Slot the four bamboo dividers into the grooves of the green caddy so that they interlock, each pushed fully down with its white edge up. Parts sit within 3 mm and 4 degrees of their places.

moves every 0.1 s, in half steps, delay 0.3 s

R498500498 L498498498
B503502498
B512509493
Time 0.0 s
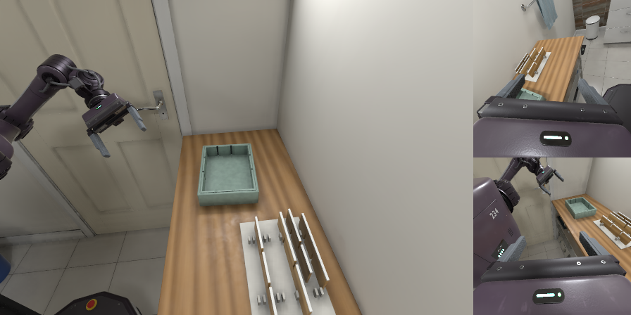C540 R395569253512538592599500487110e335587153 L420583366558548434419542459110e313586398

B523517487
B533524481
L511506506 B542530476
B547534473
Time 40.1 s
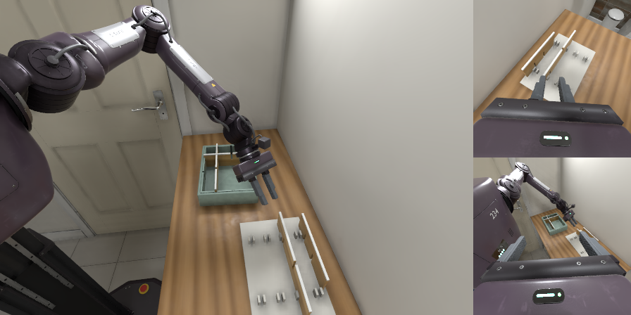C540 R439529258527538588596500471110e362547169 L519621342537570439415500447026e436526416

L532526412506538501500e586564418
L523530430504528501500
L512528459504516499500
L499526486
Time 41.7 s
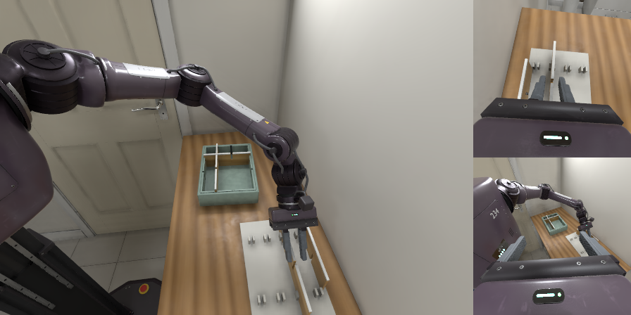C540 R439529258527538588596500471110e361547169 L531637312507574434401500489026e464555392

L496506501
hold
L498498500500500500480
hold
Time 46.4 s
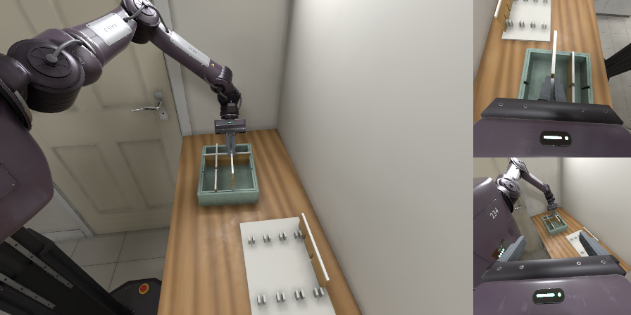C540 R439529258527538588596500471110e361547169 L489625401504574432400500494005e430520418

L498508498498500498500
L498508500
L496508503498500500500
L496508503
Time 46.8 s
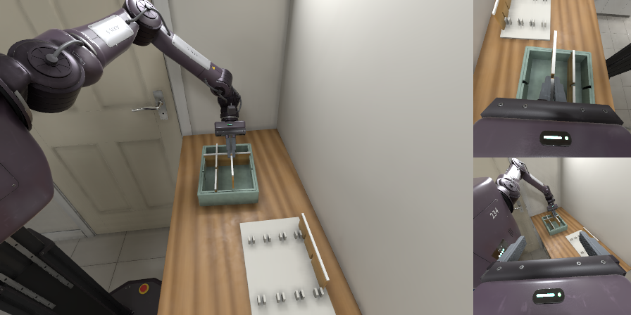C540 R439529258527538588596500471110e361547169 L489627401504573432400500494005e431521418

L498508498502500500500
L497508496506500499500
hold
hold
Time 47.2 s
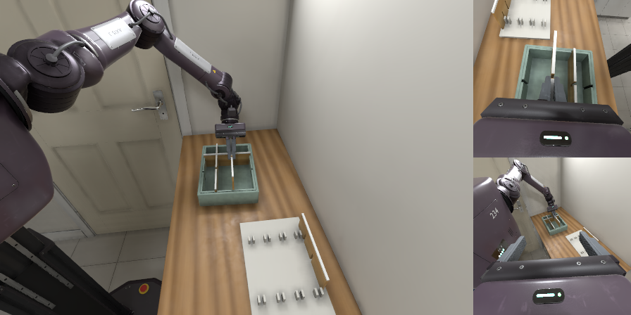C540 R439529258527538588596500471110e361547169 L489630401504572431400500494005e432523417

L498498498
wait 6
L498510498
L498522498
L498530498
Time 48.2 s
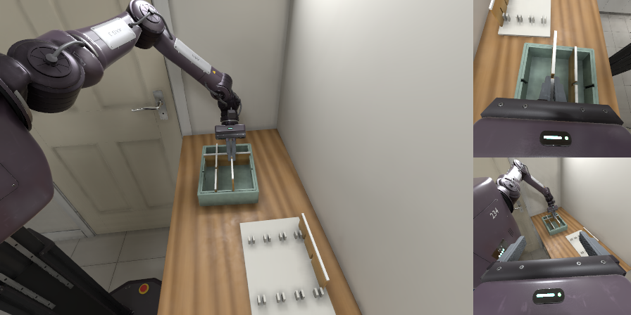C540 R439529258527538588596500471110e361547169 L489631401504574433400500494005e432523417

L498534498502500500500
L498532498
L496524501
L496518501
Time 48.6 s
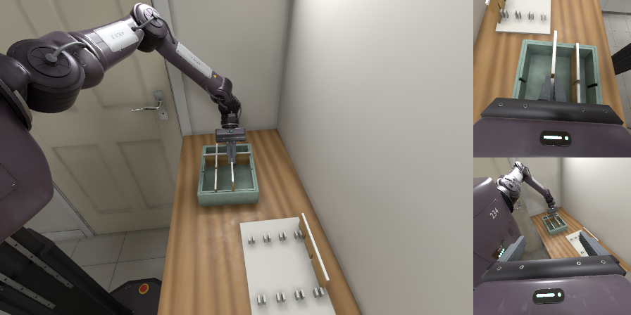C540 R439529258527538588596500471110e361547169 L489635401504574433400500494005e434526417

L498512498
L498506498
hold
hold
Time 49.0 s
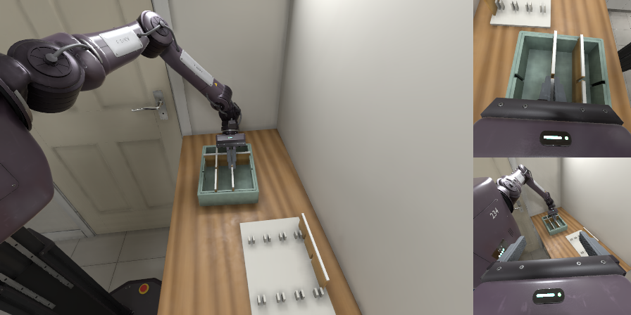C540 R439529258527538588596500471110e361547169 L489642401504574433400500494005e436529416

hold
L498498500
hold
hold
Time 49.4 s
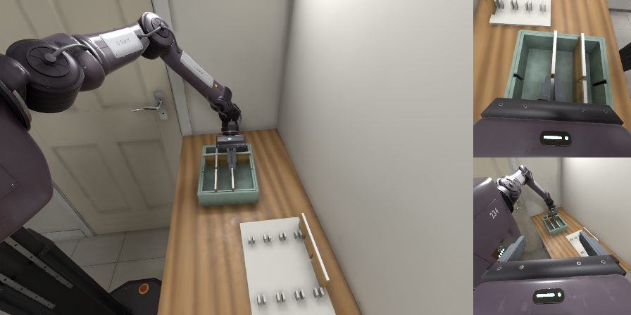C540 R439529258527538588596500471110e362547169 L489642401504574433400500494005e437530416

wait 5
L498498498500500500521
hold
hold
hold
hold
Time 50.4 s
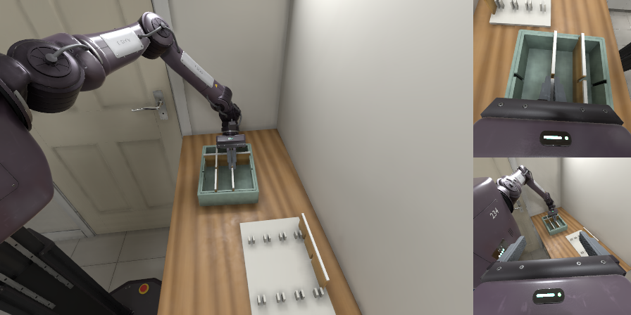C540 R439529258527538588596500471110e361547169 L489642401504574433400500494005e437530416

hold
hold
L498486498
L498470498
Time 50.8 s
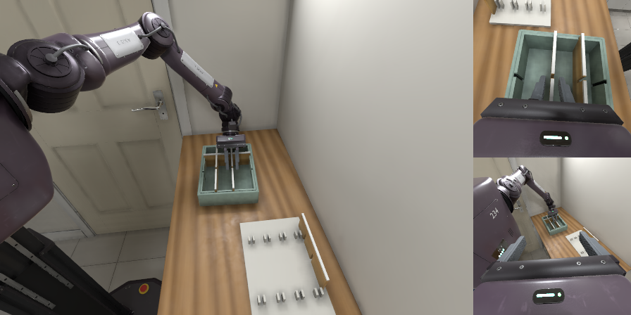C540 R439529258527538588596500471110e361547169 L489642401504574433400500494026e437530416

L505450485
L520432466498500498500
L541434439496498499500
L559452415494498499500
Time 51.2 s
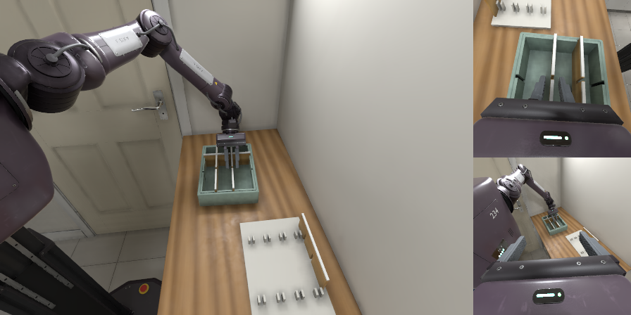C540 R439529258527538588596500471110e361547169 L489639401504574433400500494026e435528417

L569470403492500500500
L572480400492500500500
L572486400492498500500
L572488399494498499500
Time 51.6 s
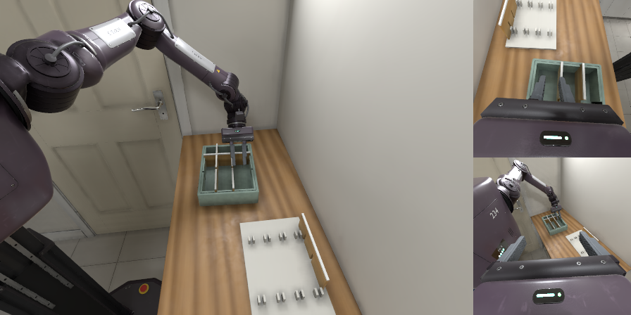C540 R439529258527538588596500471110e361547169 L498627388505572431400501493026e434524417

L570490399494498499500
L570492399494498499500
L572496400494498499500
L572500400492498500500e565550445
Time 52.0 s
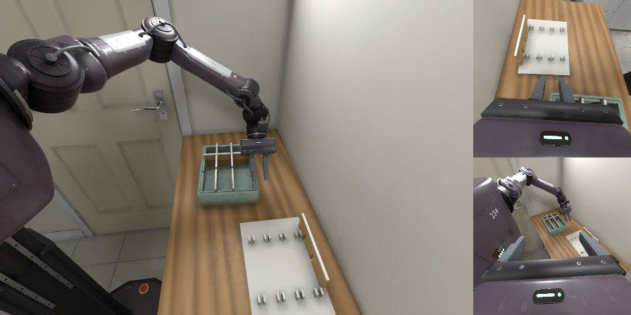C540 R439529258527538588596500471110e362547169 L515624366505568427400500493026e442533414

L572504400493498497500
L571508403493498497500
L557518416494498499500
L542528435
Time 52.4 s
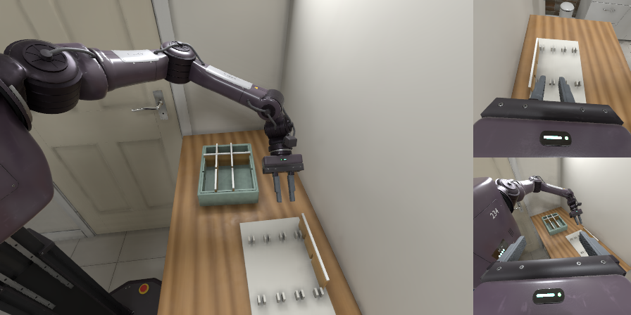C540 R439529258527538588596500471110e361547169 L531623344506564423400499491026e455545405

L527530460498498498500
L509526484
L498516498
hold
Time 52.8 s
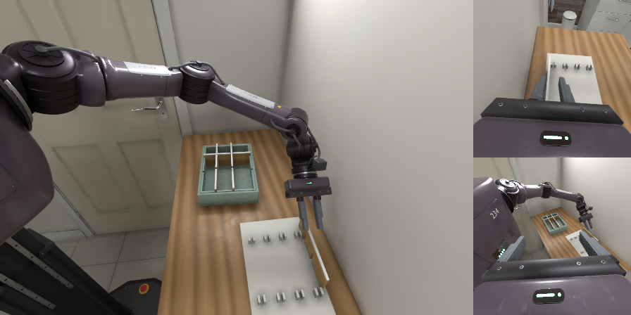C540 R439529258527538588596500471110e361547169 L545627326507561421400499491026e468553389

hold
hold
L498500498
L498508498
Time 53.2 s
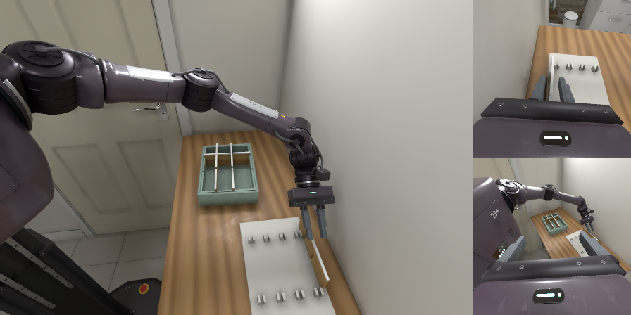C540 R439529258527538588596500471110e361547169 L546631324508560420400500490026e470555386

L498516498
L496528501500502500500
L496536501502502500494
L496534499
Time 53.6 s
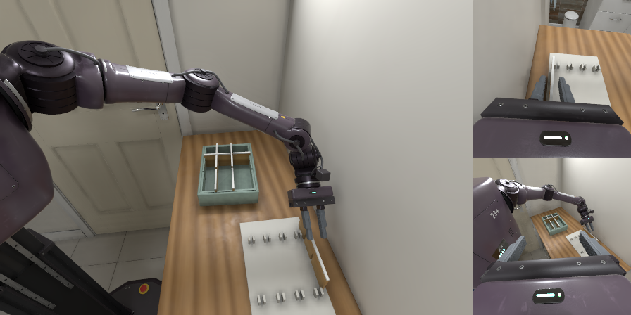C540 R439529258527538588596500471110e361547169 L547632323508560420400500490026e470556385

L496528501
L496514501
hold
hold
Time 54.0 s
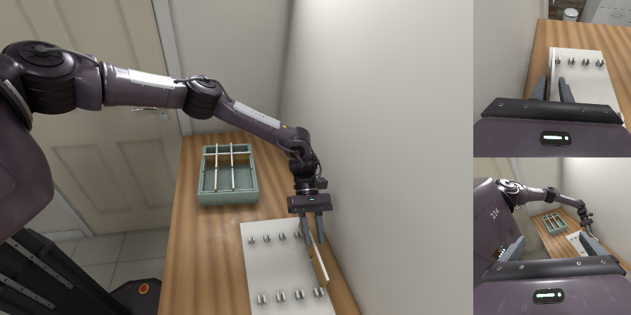C540 R439529258527538588596500471110e361547169 L547640323507561421400500491021e471559380

L498498500500500500480
hold
hold
L496496499
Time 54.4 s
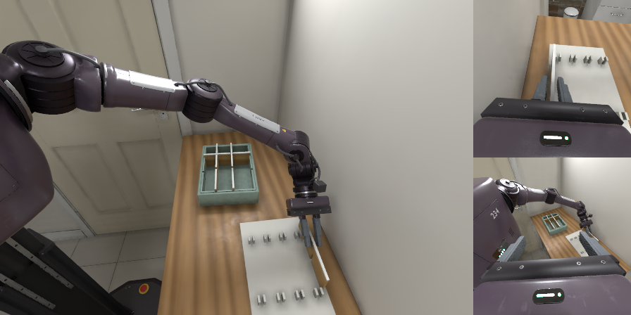C540 R439529258527538588596500471110e361547169 L547642324507561421400500491020e472560379

hold
hold
hold
hold
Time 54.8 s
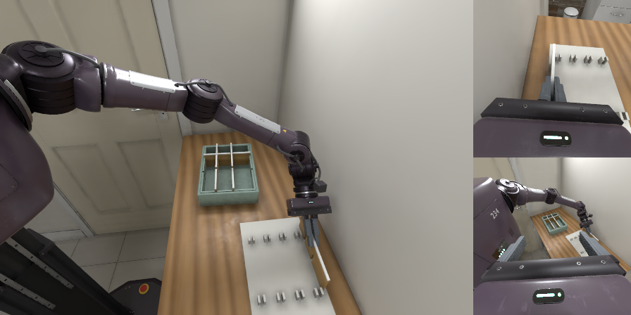C540 R439529258527538588596500471110e361547169 L547642324507561421400500491005e472560379

L496498501
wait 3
L496478499
L494456501
L488428511500494500500
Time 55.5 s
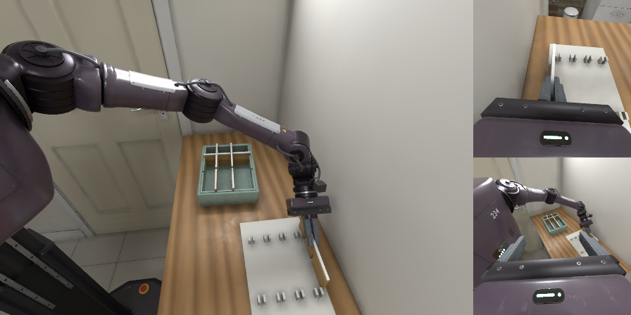C540 R439529258527538588596500471110e361547169 L547642324507561421400500491005e472560379

L479410520500486500500
L463424542500476500500
L452446558498466500500
L444458568498458498500
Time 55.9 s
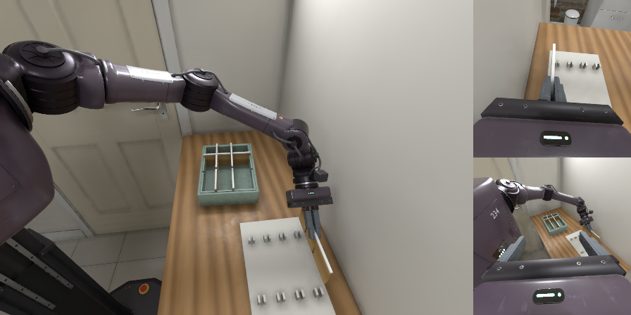C540 R439529258527538588596500471110e361547169 L546631325510561421401500487005e469556387

L435464574500454498500
L427468577498452500500
L428472581498450500500
L428476583498448498500e443398509
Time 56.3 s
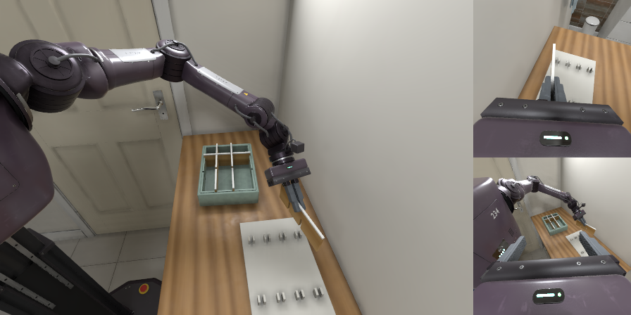C540 R439529259527538588596500471110e361547169 L535619339532561428408501460005e449544409

L427482587498448498500
L428484589498448498500
L426490592500448500500
L424494592500448500500
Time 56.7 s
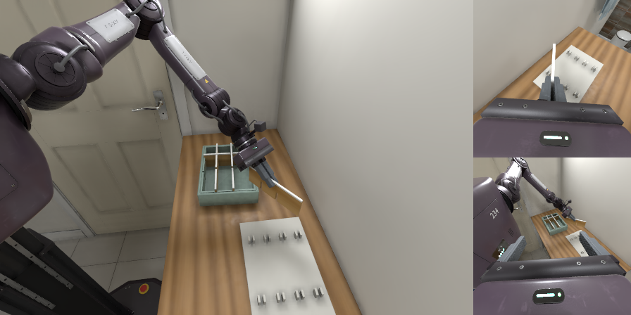C540 R439529258527538588596500471110e361547169 L519614357557561445430500428005e434517416

L424498590500448500500
L424504590500448500500
L424512590502448500500e482496499
L434522578502456500500
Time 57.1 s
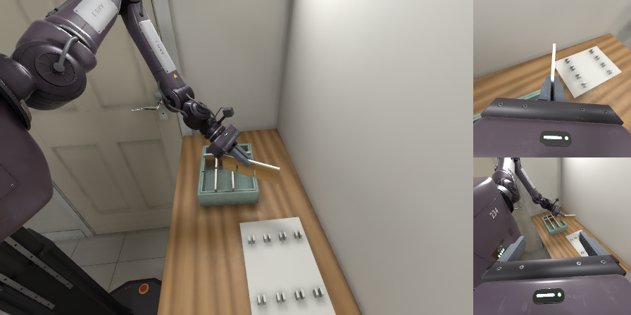C540 R439529258527538588596500471110e361547169 L503612378574561471464500407005e425503414

L450534558500468500500
L468538535500480500500
L487530515
L496518501500498500500
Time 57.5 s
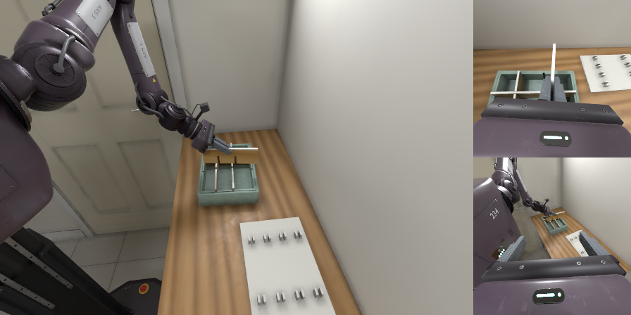C540 R439529258527538588596500471110e362547169 L488616396579561499499500400005e421500413

L498510498
L498504498
hold
hold
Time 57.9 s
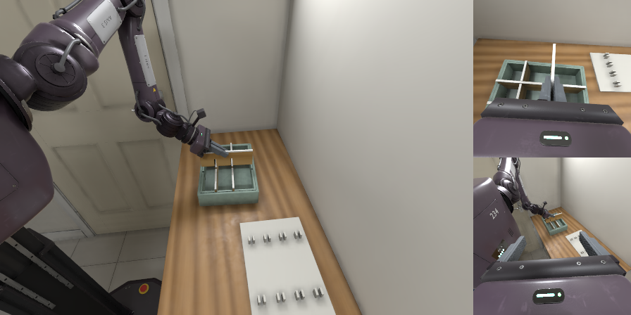C540 R439529258527538588596500471110e362547169 L485622399579561504506500400005e424507415

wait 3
L498498498
hold
hold
L500500498
L500502498502500498500
L498504500
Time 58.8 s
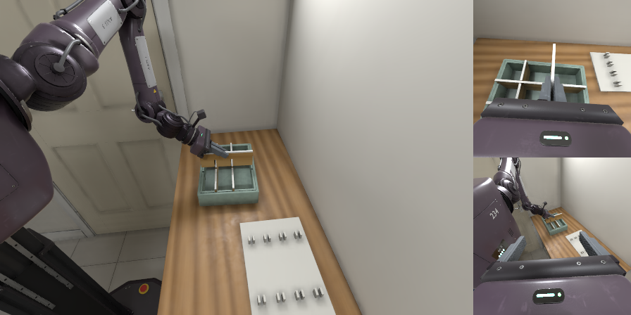C540 R439529258527538588596500471110e362547169 L485622399579561504506500400005e425508416

L498506500
L496508501500498498500
L496508501
L496508499502500498500
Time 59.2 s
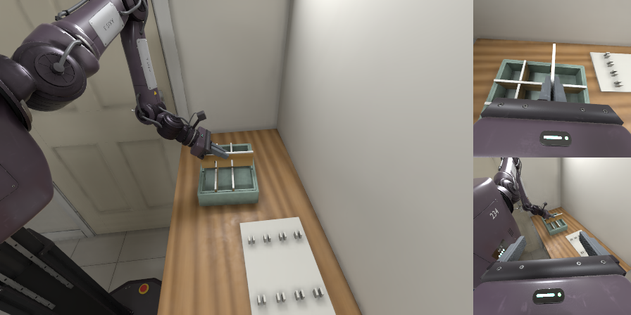C540 R439529258527538588596500471110e362547169 L486623399580560505506500400005e425509416

L498508498
L498508498500500498500
L496508501499500496500
L494508499
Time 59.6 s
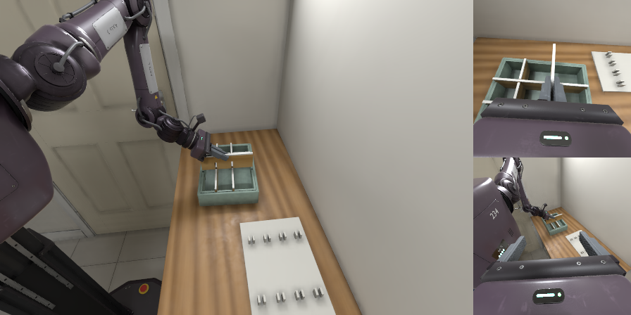C540 R439529258527538588596500471110e362547169 L485626399580559505506501400005e427512417

L494508499
L496510501
L500510498499500504500
L502506500499500506500
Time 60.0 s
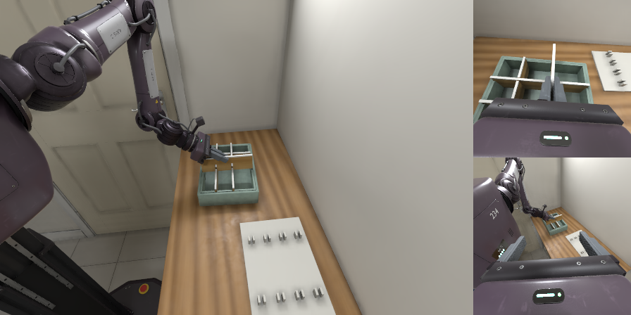C540 R439529258527538588596500471110e362547169 L485628399581558505506500400005e429516417

hold
L498500498
hold
hold
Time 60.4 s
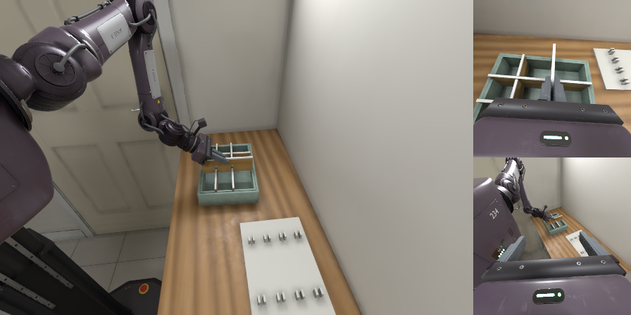C540 R439529258527538588596500471110e362547169 L486630399580560505506500400005e429516417

L498510498
L498522498
L498530498
L498534498
L498532498
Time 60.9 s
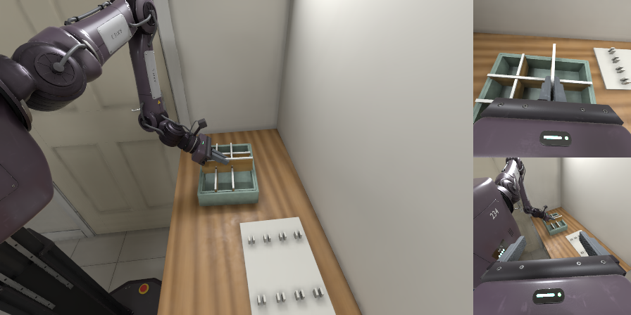C540 R439529258527538588596500471110e362547169 L486631399580560505506500400005e430517417

L498526498
L496520499
L496512499
L498506498
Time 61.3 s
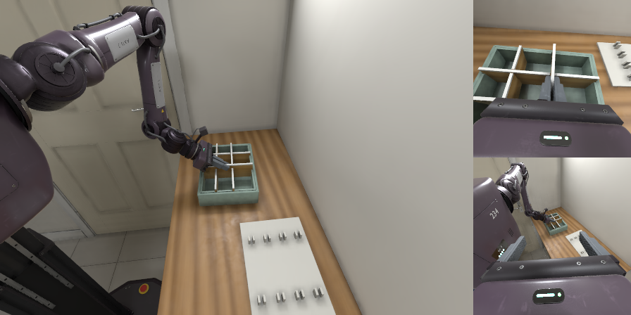C540 R439529258527538588596500471110e362547169 L486638399580560505506500400005e434525417

hold
hold
hold
L498500500
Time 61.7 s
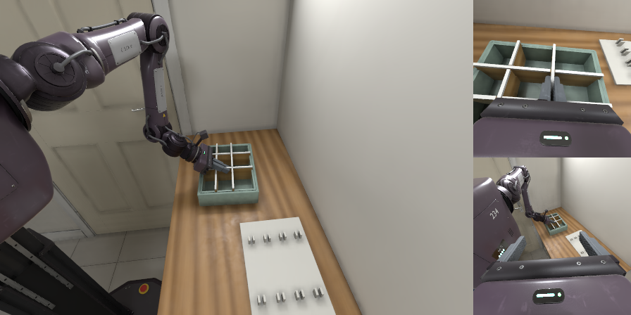C540 R439529258527538588596500471110e362547169 L486641399580560505506500400005e435528417

hold
hold
hold
L498498500
hold
hold
hold
L498498500500500500521
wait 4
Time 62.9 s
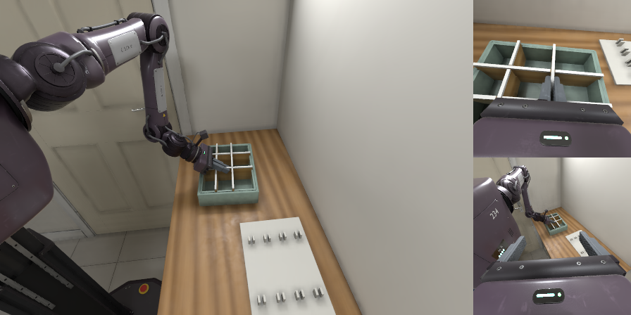C540 R439529258527538588596500471110e362547169 L486641399580560505506500400005e435528417

hold
L498494498
L498480498
L495460495
